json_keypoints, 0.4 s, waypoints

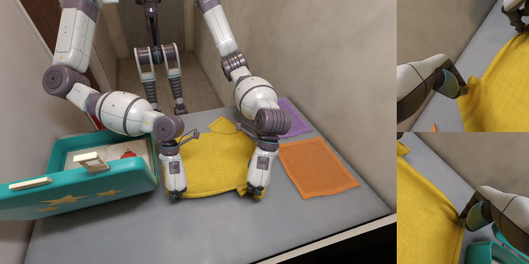R 814 -101 35, 4 -19 -98, 99 -9 6, 0, tips 21 47 154, 25 66 155, 9 56 78. L 893 169 68, 6 9 -99, -84 54 -1, 0, tips 21 -47 154, 25 -66 156, 9 -56 78. Base. Camera 1086 -107 690, -61 21 -76, 31 95 2
{"right": {"points": [808.9, -77.7, 152.6, 804.2, -99.7, 34.3, 824.1, -101.4, 35.5], "thumb": [21.3, 46.6, 153.8], "index": [25.1, 66.1, 155.5], "middle": [8.8, 56.0, 78.3]}, "left": {"points": [885.4, 158.9, 187.5, 884.6, 174.6, 68.1, 901.4, 163.7, 68.2], "thumb": [21.2, -47.0, 154.3], "index": [24.7, -66.5, 155.5], "middle": [8.7, -55.9, 78.4]}, "base": [0.0, 0.0, 0.000]}

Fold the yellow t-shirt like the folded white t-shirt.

{"right": {"points": [797.3, -78.2, 159.3, 795.7, -99.3, 40.8, 815.6, -100.8, 42.4], "thumb": [22.5, 60.7, 149.5], "index": [27.3, 51.7, 150.7], "middle": [8.9, 56.1, 78.0]}, "left": {"points": [855.8, 156.0, 207.9, 859.6, 175.2, 89.1, 877.4, 166.0, 89.9], "thumb": [24.2, -76.1, 143.4], "index": [30.6, -36.6, 142.8], "middle": [8.8, -55.3, 78.9]}}
